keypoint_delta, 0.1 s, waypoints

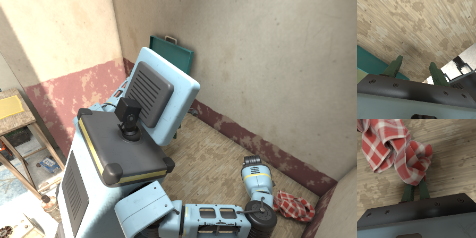R 429 908 449, 33 88 -33, -71 1 -70, 14. L 6 718 710, -1 100 0, -28 0 -96, 71. Base. Camera 924, 1 66 75, 100 -2 0

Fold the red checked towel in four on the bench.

R499502498493500495503500505 L500500500501501500502500500 B500500500
